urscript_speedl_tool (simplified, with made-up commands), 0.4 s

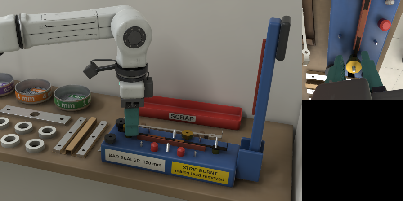R -31 539 874, 0 100 0, 8 0 -100, 30. Camera 618, 1 48 88, 100 -3 0

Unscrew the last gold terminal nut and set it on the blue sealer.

speedl(in_tool([-0.006, 0.013, -0.001, 0.00, -0.01, 2.16]), a=5)
rq_move(173)
